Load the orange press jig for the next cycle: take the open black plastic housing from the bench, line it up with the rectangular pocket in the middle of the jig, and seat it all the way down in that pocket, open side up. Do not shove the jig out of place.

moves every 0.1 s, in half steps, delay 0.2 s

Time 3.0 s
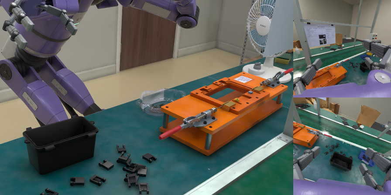C525 R448559464565550443437493423128e333556527 L526524551515507401405474484128e552581659

hold
R500506500e498492506 L500506500e498518489
R501522498e495486513 L503522499e497546469
R501538498e495490519 L503540499e496568458
R502546501e498496523 L503546499e497572461
R500542500500500500500e500494523 L500540500e500560466
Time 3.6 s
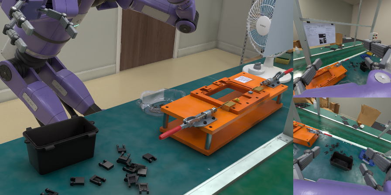C525 R448565464565550443437493423128e332554530 L527531551515507401405474484128e551590654

R497530501e500486523 L497530501e503544469
Re501474522 L496512500e503522475
Le500506487
hold
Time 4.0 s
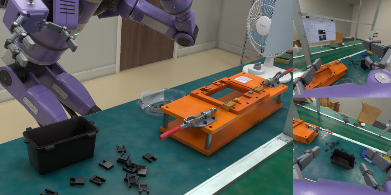C525 R448570464565550443437493423128e332551534 L526536551515507401405474484128e551600647

L500502500
hold
hold
R504506495506506500500
R507512488517516500460e515492465
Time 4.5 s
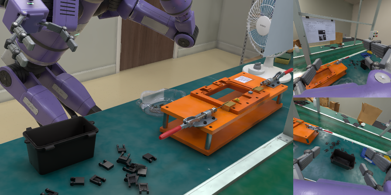C525 R448570464565550443437493423128e332550535 L526536551515507401405474484128e551600647

R512520479525526501460e527494439
R517524472532534501460e541500417
R520526469535540502500e554488407
R521528467535546502460e566490403
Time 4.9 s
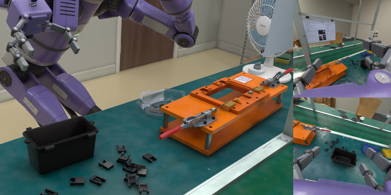C525 R450574460554560442424505435122e338549523 L526535551515507401405474484128e551600647

R521528467533548504460e572482409
R521528465531550503460e579470418
R521528465528552504460e582480422
R523528468526554505469e588494424
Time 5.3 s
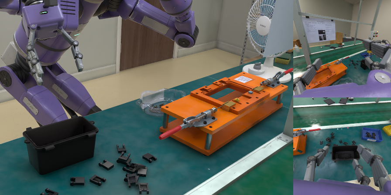C525 R455580452532576444406516469069e353544503 L526535551515507401405474484128e551600647

R523528468522556504500
R521528467519556505500
R520530469517558506500
R520530469512558509500
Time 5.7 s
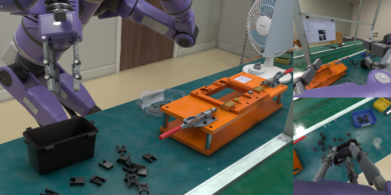C525 R459585446510586450401516507038e373542489 L526536551515507401405474484128e551600647

R520532469509558510500
R517532470507558509500
R515530476503554510500
R513530481500546511500
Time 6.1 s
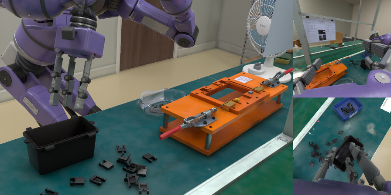C525 R464592439484590460414507550038e393539481 L526536551515507401405474484128e551600647

R509526486499536508500
R505520491500526506500
R501510496499514504500
hold
